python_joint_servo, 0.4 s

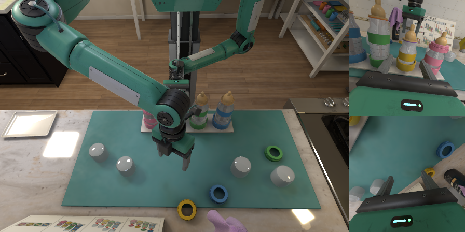R joints 80 18 -103 81 -107 70 -78, 657 -47 114, 17 -1 -99, 55 83 8, 78. L joints -9 8 -62 99 -94 -62 -89, 397 -41 66, 100 0 -4, 0 -100 0, 76. Torso joints 857. Base. Camera 905 -28 668, -60 -3 -80, -2 100 -2
right.servo_j([1.400, 0.314, -1.797, 1.409, -1.865, 1.214, -1.363])
right.gripper.move(0.078)
left.servo_j([-0.164, 0.133, -1.076, 1.729, -1.633, -1.082, -1.547])
left.gripper.move(0.076)
torso.move(0.857)
base.move(0.000, 0.000, 0.000)

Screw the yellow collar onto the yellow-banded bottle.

right.servo_j([1.360, 0.159, -1.821, 1.100, -1.855, 1.126, -1.788])
